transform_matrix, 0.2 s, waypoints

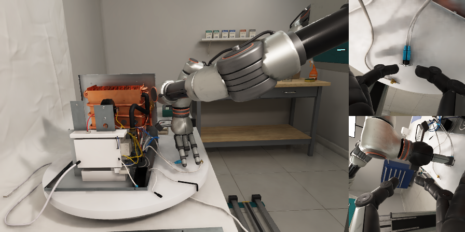R 569 -108 294, -15 95 -26, 42 -18 -89, 26, tips 0 -23 145, 23 100 131, 0 21 147, -23 100 131. L 583 14 120, 0 0 -100, 42 -91 0, 26, tips 0 23 129, 23 -103 129, 0 -21 131, -23 -102 129. Base. Camera 475 794 475, 16 -95 -26, -99 -16 -3
right matrix: 0.893 0.424 -0.148 0.569 0.243 -0.179 0.953 -0.108 0.378 -0.888 -0.263 0.294; gripper: 0.026; thumb: 0.000 -0.023 0.145; index: 0.023 0.100 0.131; middle: 0.000 0.021 0.147; ring: -0.023 0.100 0.131
left matrix: 0.907 0.420 -0.002 0.583 0.420 -0.907 -0.002 0.014 -0.002 0.001 -1.000 0.120; gripper: 0.026; thumb: 0.000 0.023 0.129; index: 0.023 -0.103 0.129; middle: 0.000 -0.021 0.131; ring: -0.023 -0.102 0.129
base: 0.000 0.000 0.000

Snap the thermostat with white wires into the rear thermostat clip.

right gripper: 0.027; index: 0.023 0.103 0.129; ring: -0.023 0.104 0.128
left matrix: 0.907 0.421 -0.001 0.582 0.421 -0.907 -0.002 0.014 -0.002 0.001 -1.000 0.116; ring: -0.023 -0.103 0.129
